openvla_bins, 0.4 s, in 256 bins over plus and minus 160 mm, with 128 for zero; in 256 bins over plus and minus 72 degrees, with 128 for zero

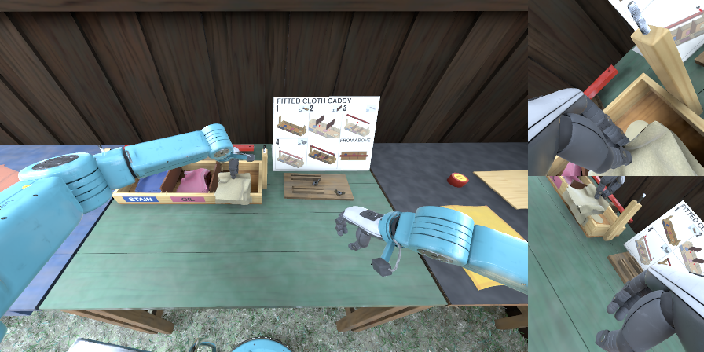R 216 161 491, 0 71 71, -35 -66 66, 25, tips 15 27 125, 21 66 125, 4 67 125. L -106 -10 685, 0 75 66, 0 66 -75, 1, tips 13 -35 125, 20 -49 125, 4 -51 126. Base. Head 8 45. Camera 1374, 0 -70 -71

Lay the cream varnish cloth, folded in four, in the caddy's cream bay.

128 128 128 128 128 128 67 128 128 128 128 128 128 128 128 128 128 113 168 128 128 128 1 128 128 128 128 128 128 128 128 128 128 128 128 128 128
